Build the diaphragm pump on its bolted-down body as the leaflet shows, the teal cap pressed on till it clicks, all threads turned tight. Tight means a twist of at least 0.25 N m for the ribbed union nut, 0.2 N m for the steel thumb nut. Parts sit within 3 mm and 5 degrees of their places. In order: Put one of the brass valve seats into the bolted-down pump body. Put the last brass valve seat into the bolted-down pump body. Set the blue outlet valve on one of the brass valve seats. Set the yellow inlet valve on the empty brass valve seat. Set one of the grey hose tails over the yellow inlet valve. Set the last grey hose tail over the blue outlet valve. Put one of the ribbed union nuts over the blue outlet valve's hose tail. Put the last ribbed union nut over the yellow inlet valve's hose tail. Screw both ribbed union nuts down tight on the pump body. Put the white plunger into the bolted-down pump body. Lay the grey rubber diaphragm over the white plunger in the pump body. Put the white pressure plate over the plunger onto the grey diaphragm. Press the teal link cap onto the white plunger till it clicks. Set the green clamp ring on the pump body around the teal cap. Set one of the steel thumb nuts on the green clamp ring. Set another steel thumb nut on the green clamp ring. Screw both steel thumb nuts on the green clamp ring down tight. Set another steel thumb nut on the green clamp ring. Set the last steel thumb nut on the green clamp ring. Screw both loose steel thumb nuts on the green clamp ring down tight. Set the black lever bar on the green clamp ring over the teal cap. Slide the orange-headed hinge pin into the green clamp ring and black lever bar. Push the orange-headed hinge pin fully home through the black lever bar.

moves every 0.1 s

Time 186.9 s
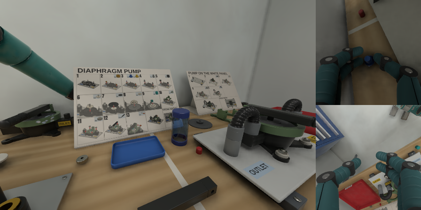C515 R622476239500600499402500517027t500477646i512522647m488522647e611430168 L442549391573559534511540409018t500518645i512483647m488483647e400472310 E530515

Lt500496501i500506500m500506500
Lm500506500
Lt500497500i500502500m500502500
Lt500497498i500502498m500503498
Lt500497498m500504498
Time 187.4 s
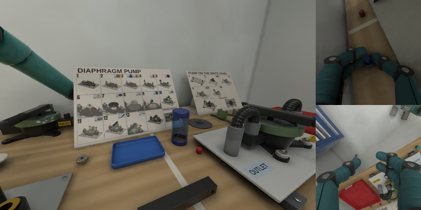C515 R622476239500600499402500517027t500477646i512522647m488522647e611430168 L442549391573559534511540409010t500514646i512488647m488487647e400472310 E530515

Lt500495498i500504499m500505498
hold
Li500502500m500504499
hold
hold
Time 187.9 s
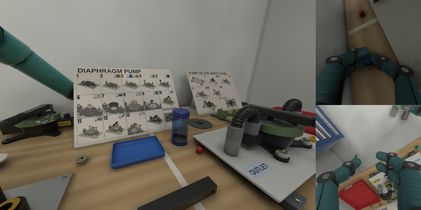C515 R622476240500600499402500517027t500477646i512522647m488522647e611430168 L442549391573559534511540409005t500512645i512492646m488488647e400472310 E530515

L497497498
L493493496
L490489495
L487487492
L483484489
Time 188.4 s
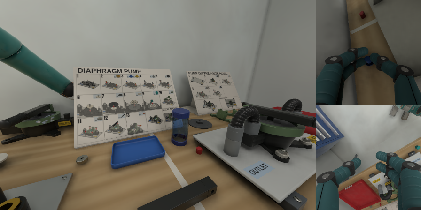C515 R622476240500600499402500517027t500477646i512522647m488522647e611430168 L437545388573559534511540409005t500512645i512492645m488488647e396468307 E530515

L480482487
L477479485
L475476484
L472475483
L471475483
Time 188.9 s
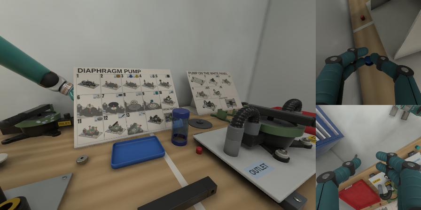C515 R622476239500600499402500517027t500477646i512522647m488522647e611430168 L426535381573558535511540409005t500512645i512492645m488488647e384458297 E530515

L471474483
L472474483500501500500
L473475480
L475476478
L477478474
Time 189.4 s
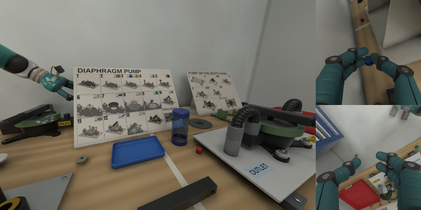C515 R622476239500600499402500517027t500477646i512522647m488522647e611430168 L411521370573559534511540409005t500512645i512492645m488488647e374451283 E530515

L480480469
L483482466
L485484466
L487486468
L489488470
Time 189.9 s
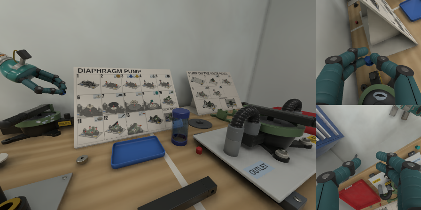C515 R622476239500600499402500517027t500477646i512522647m488522647e611430168 L400510351573559534511540409005t500512645i512492645m488488647e365447262 E530515

L490489473e493497470
L491490476
L492491479
L493493482
L497496490
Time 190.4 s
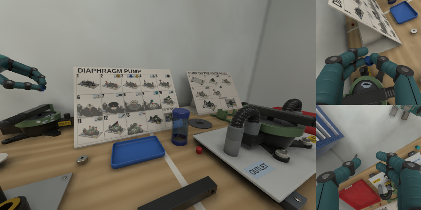C515 R622476240500600499402500517027t500477646i512522647m488522647e611430168 L395505338573559534511540409005t500512645i512492645m488488647e363445249 E530515

L499499497
hold
hold
E498500
E481506
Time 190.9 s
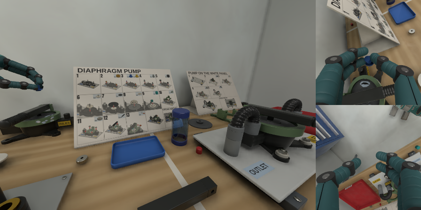C515 R622476240500600499402500517027t500477646i512522647m488522647e612430168 L395505337574559534511540409005t500512645i512492645m488488647e363445248 E530515

E452516
E422526
E404532
E406531
E429524
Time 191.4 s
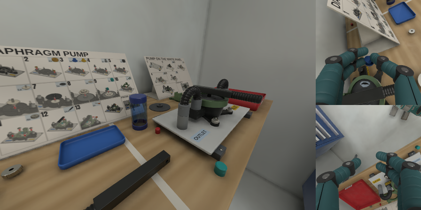C521 R611473279500600499401500484027t500477646i512522647m488522647e624428208 L364502297559559556540540417005t500512645i512492645m488488647e363442203 E511521

hold
hold
hold
hold
hold
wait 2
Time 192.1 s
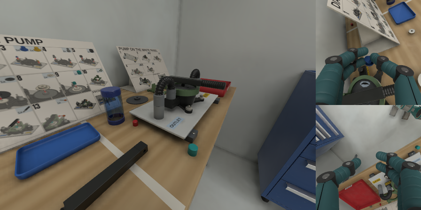C525 R598471300500600499406500466027t500477646i512522647m488522647e625426232 L353500271547559566555540426005t500512645i512492645m488488647e370440177 E500525

B499501503
B497502510
B493505520
B489508531
B485510541
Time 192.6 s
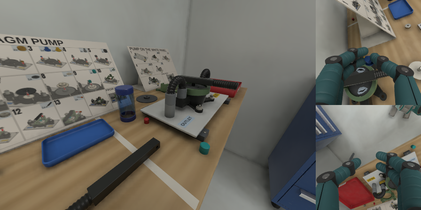C525 R598471300500600499406500466027t500477646i512522647m488522647e625426232 L353500271547559566555540426005t500512645i512492645m488488647e370440177 E500525

B482512550
B480514558
B477515565
B475516570
B474517573
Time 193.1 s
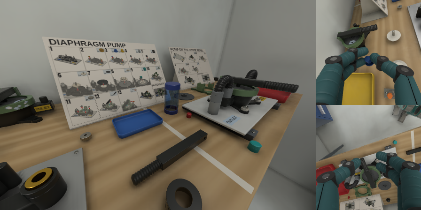C525 R598471300500600499406500466027t500477646i512522647m488522647e627426230 L353500271547559566555540426005t500512645i512492645m488488647e370440182 E500525

B472518577
B472518578
B472517577
B473517575
B474517573
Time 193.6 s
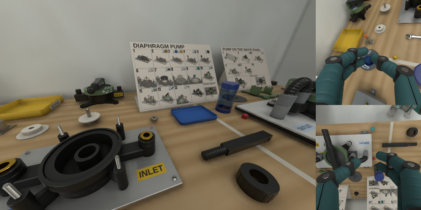C525 R598471300500600499406500466027t500477646i512522647m488522647e627426230 L353500271547558566555540426005t500512645i512492645m488488647e370441182 E500525

B477515567
B479514560
B481513553
B484511545
B488508535
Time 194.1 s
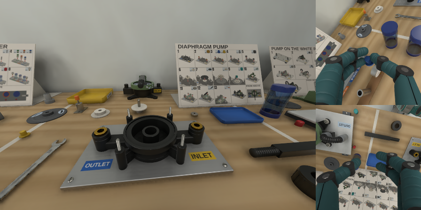C525 R598471299500600499406500466027t500477646i512522647m488522647e625426233 L353500271547558566555540426005t500512645i512492645m488488647e370441178 E500525

B492506525
B495504515
hold
hold
hold
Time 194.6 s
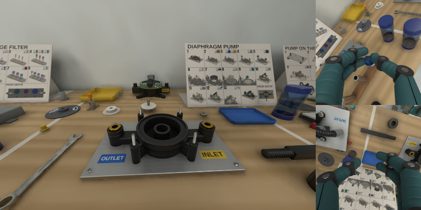C525 R598471300500600499406500466027t500477646i512522647m488522647e625426232 L353500271547558566555540426005t500512645i512492645m488488647e370441177 E500525

hold
hold
L514500508500505500500
L530499518500511500500
L541499526500515500500
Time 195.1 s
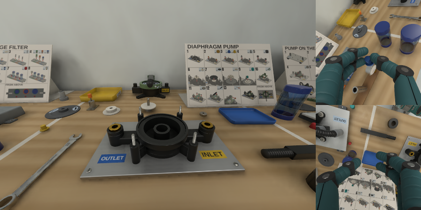C525 R598471300500600499406500466027t500477646i512522647m488522647e625426232 L362500276554559561546540421005t500512645i512492645m488488647e369440180 E500525

L547499530500517500500
L551499530500517500500e490505528
L552499528500518500500e491507531
L553500525500518500500
L555503522500518500500
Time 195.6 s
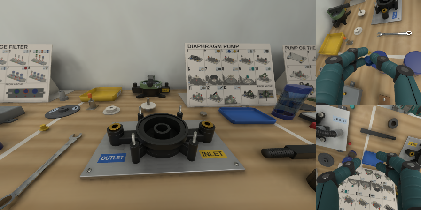C525 R598471300500600499406500466027t500477646i512522647m488522647e625426232 L391500291571559539517539410005t500512645i512492645m488488647e364442197 E500525

L556502519501518500500
L556505515500518500500
L557506512500517500500
L558506509500517500500
L559507505500518500500
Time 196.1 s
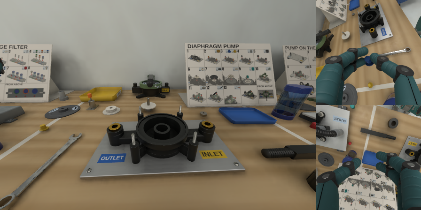C525 R598471300500600499406500466027t500477646i512522647m488522647e625426232 L420502298579559516488540409005t500512645i512492645m488488647e363445218 E500525

L558509503500518500500e507505544
L558511502501518499500e512505546
L557514501501518500500
L553522500500517500500
L549528499500516500500
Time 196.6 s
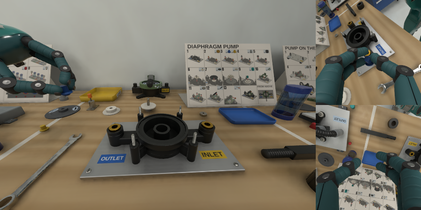C525 R598471300500600499406500466027t500477646i512522647m488522647e625426232 L454512298579559485456540420005t500512645i512492645m488488647e370450244 E500525

L541533496500510500500
L532533495
L522528495i500501500m500505498
L514521497t500497499m500506498
L507511499t500498499
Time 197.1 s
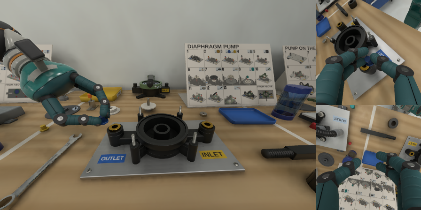C525 R598471300500600499406500466027t500477646i512522647m488522647e625426232 L468527296578559481451540423004t500512645i512492645m488489647e377459258 E500525

Li500499500m500504498
Li500499500
Lm500504499
L500500501
L503502505500500499500
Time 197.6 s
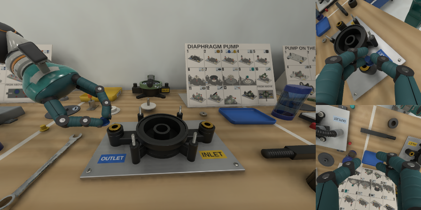C525 R598471300500600499406500466027t500477646i512522647m488522647e625426232 L468527296578559481451540423005t500512645i512492645m488489647e378459258 E500525

L506503510
L506505511500500499500
L505507509501500499500
L502505505
hold
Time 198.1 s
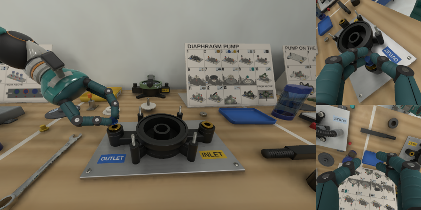C525 R598471300500600499406500466027t500477646i512522647m488522647e625426232 L470530301579558481452541423005t500512645i512492645m488489647e380462262 E500525

L500500500500499500500
hold
hold
hold
L500502501498501500500
L500504501495501499500
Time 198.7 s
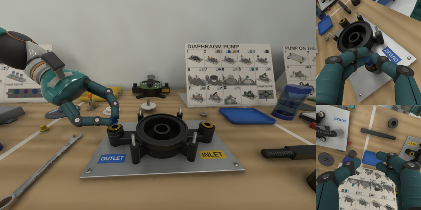C525 R598471300500600499406500466027t500477646i512522647m488522647e625426232 L470530301579558481452540422005t500512645i512492645m488489647e381463262 E500525

L500506501
L500506501499500500500
L500506500
L500505499
L500503500
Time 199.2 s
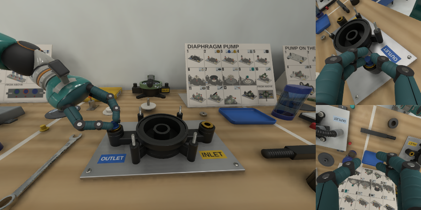C525 R598471300500600499406500466027t500477646i512522647m488522647e625426232 L470533301580557479452538421005t500512645i512492645m488489647e382465263 E500525

hold
L500501500
Li500501500m500505498
R498501502500499500500t500496500i500504500m500504500 Lm500504499
R489507512500493500500t500494500i500505500m500505500 Lt500499500m500501500
R478514523500486500500t500495500m500505500 Lt500501500i500499500m500499500
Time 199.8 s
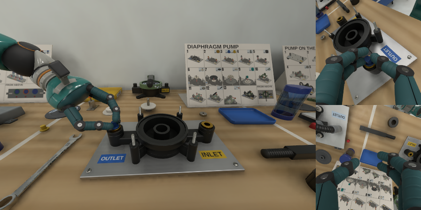C525 R595474303500600499409500459035t500474646i512525647m488525647e624425235 L470533301580557479452538421005t500512645i512492645m488488647e382465263 E500525

R469520533500480500500 Lt500503500i500497500m500498500
R464523539500477500500 Lt500504500i500495500m500497500
R462524541500476500500 Lt500505500i500494500m500496500
R461525541501475500500 Lt500507501i500493501m500493500
R461525541501475500500 L498496501t500507501i500494501m500495499
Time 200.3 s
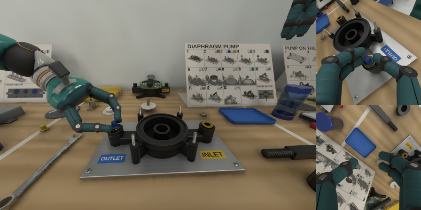C525 R575486324501600499435500424038t500472646i512527647m488527647e610424256 L470533301579557479452538421017t500518645i512486646m488483647e382465263 E500525

R462524540501476500500e464510540 L495491502t500503501m500497500
R463524539501476501500e463513537 L492486502i500497501
R466523536501478501500 L490483502501501500500
R471519530501482500500 L489481502508507501500
R478513523501486500500 L488479502516513502500t500503500i500496500m500497500
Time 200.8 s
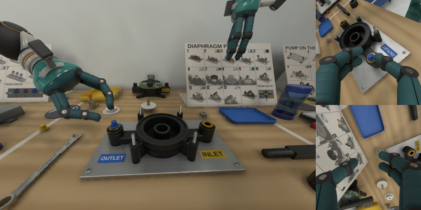C525 R557498343500600499470499405038t500472646i512527647m488527647e590432276 L465524302577559478446544428022t500520645i512482647m488481647e380460261 E500525

R489507512501492500500 L483478502523521503500
R497503503 L477477503529527505500
R500500500 L474479504531531506500e499480494
L473483505530532506500i500499500
L471486507527532506500
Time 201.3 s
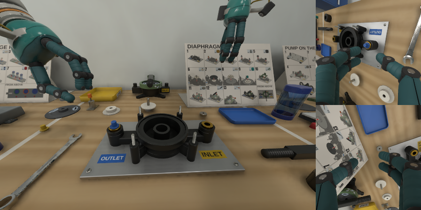C525 R555499345500600500475500403038t500472646i512527647m488527647e586435278 L451514305558578479419559496028t500523645i512478647m488478647e378451257 E500525

L470488507526533507500
L469488507524533508500
L468488508523534509500
L468489508520534509500
L466490508518534510500
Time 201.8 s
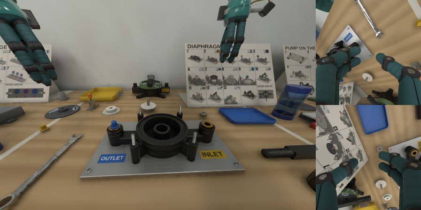C525 R555499345500600500474500403038t500472646i512527647m488527647e586435278 L432508309532594486433533567028t500523645i512478647m488478647e376447253 E500525

L466490507517534511500
L466489507515534511500e497492492
L465488506512533512500e498490492
L467487506510532512500
L473489504508526511500
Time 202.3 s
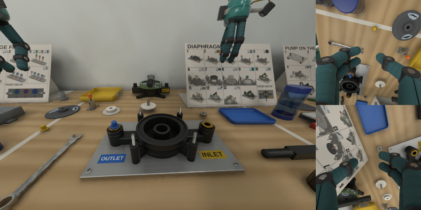C525 R555499345500600500474500403038t500472646i512527647m488527647e586435278 L413501312506600497483504598028t500523645i512478647m488478647e375443249 E500525

L480492503505518508500
L490496501502510504500
hold
L500500500500500501500
hold
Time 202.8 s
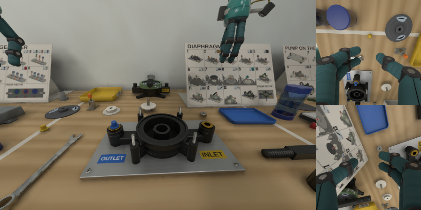C525 R555499345500600500474500403038t500472646i512527647m488527647e586435278 L409500313500600500495500600028t500523645i512478647m488478647e374442247 E500525

L500503500
L502516501
L503532503
L504545504500499500500
L504552504
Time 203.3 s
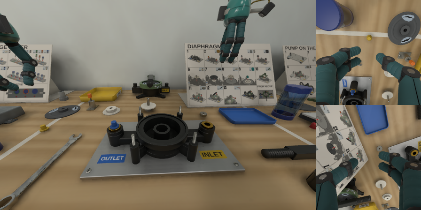C525 R555499345500600500474500403038t500472646i512527647m488527647e586435278 L410515314500600500494500600028t500523645i512478647m488478647e374446249 E500525

L503551503
L502546501e502514508
L501536500501499499500
L500526500
L499514500
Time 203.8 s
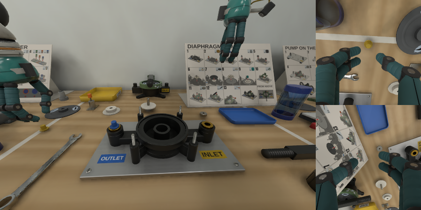C525 R555499345500600500474500403038t500472646i512527647m488527647e586435278 L411536315500600500494500600028t500523645i512478647m488478647e375454253 E500525

L500504500
hold
hold
hold
hold
L500511500t500498499i500502499m500503499
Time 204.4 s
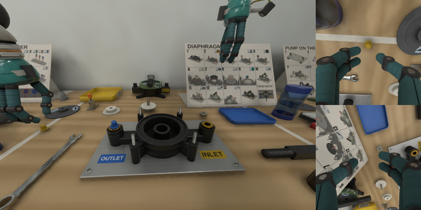C525 R555499345500600500474500403038t500472646i512527647m488527647e586435278 L411536315500600500494500600028t500523645i512478647m488478647e375455253 E500525

L501522500499500501500t500494499i500505499m500505499
L501524499t500498500i500502500m500502500
L500518500t500496499i500503499m500503499
L500510500t500502501i500499501m500499501
Lm500499500
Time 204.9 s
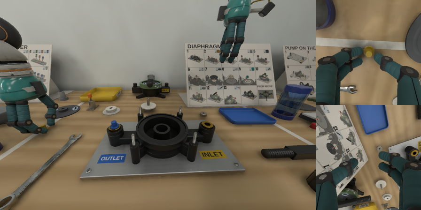C525 R555499345500600500474500403038t500472646i512527647m488527647e586435278 L411546315499600499494500600022t500519645i512481646m488481646e376459256 E500525

hold
Lt500496500i500504500m500504500
Lt500495500i500506500m500505500
Lt500495500
Lt500495500i500505500m500505500
Lt500495500i500505500m500505500
